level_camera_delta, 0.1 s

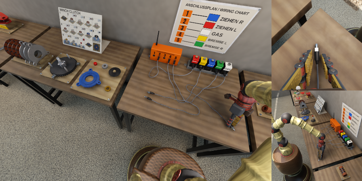R 581 710 202, 16 94 -30, -89 1 -45, 25. Base. Camera 736, 0 85 52, 100 0 0

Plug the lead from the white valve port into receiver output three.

R500503500500500501475 B500500500
